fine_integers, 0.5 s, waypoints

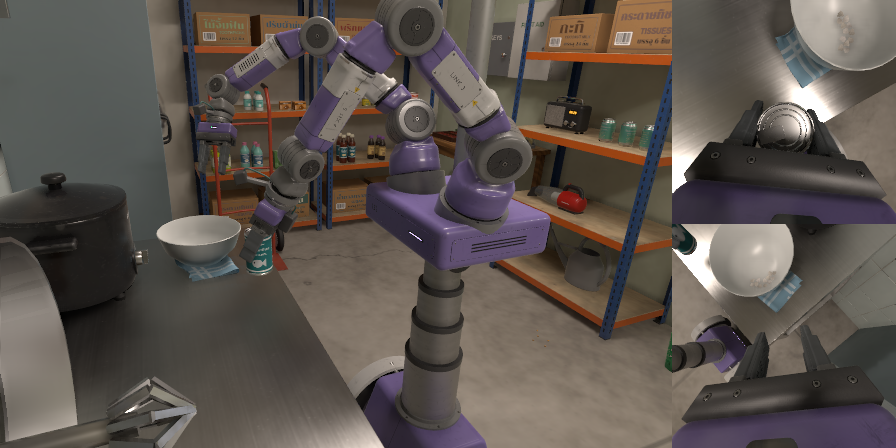R 540 -324 169, 26 42 -87, 85 -53 0, 46. L 508 39 85, 37 -28 -88, -61 -80 0, 57. Camera 679 911 480, -35 -86 -36, -93 37 2
53992,-32374,16896,-24601,-13675,-6569,4560,50755,3876,8548,27545,-9292,6828,5714

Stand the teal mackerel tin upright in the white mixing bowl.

53980,-32403,16894,-24601,-13673,-6564,4560,55507,-2552,15812,27551,-9300,6839,4736
